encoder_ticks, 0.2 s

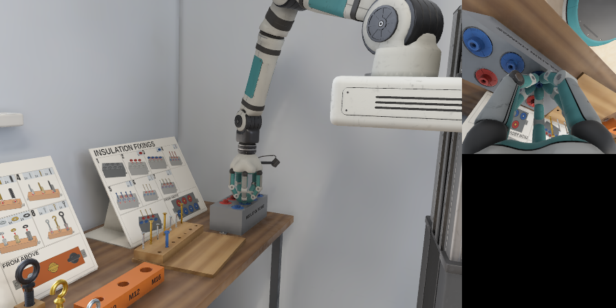R joints 38 61 97 0 22 -105, 470 -314 96, 1 0 -100, 39 92 0, 12, tips 0 -13 146, 13 -5 146, 8 11 147, -8 11 146, -13 -4 146. Torso joints 864. Base. Camera 99 858 432, 34 -93 -15, -94 -35 3
2475,2740,3155,2053,2293,854,12,0,-13,146,13,-5,146,8,11,147,-8,11,146,-13,-4,146,864,0,0,2048

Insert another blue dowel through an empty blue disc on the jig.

2475,2741,3155,2053,2293,854,13,0,-14,146,13,-4,145,8,12,147,-9,12,146,-14,-4,146,864,0,0,2048
